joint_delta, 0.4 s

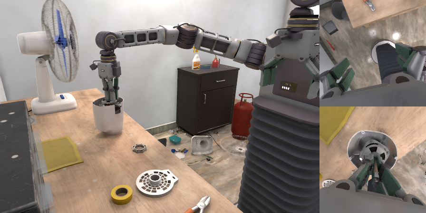R joints 113 44 -122 55 -67 87 65, 706 -468 182, 0 1 -100, -86 -52 0, 7. L joints 120 47 -90 114 -62 101 -110, 438 134 322, -1 0 -100, 0 -100 0, 112. Torso joints 336. Camera 1003 438 490, -48 -80 -36, -86 51 0

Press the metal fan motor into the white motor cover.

R507502500506496501504493 L500502500503500499501500
